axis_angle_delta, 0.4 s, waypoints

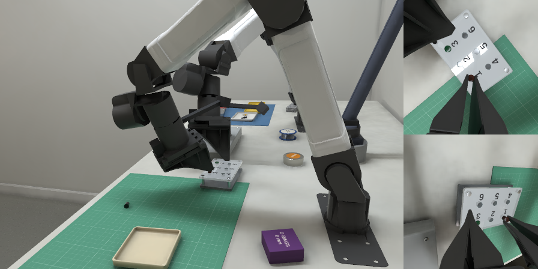R 287 108 890, -3 45 -89, -20 87 45, 0. L 318 181 897, -22 -27 -94, -55 83 -11, 8. Camera 190 781 1169, 21 -93 -31, -98 -21 -6

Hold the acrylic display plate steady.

left position: 0.1 0.0 0.0; rotation: -0.56 0.83 -0.08 3.5; gripper: 0.0
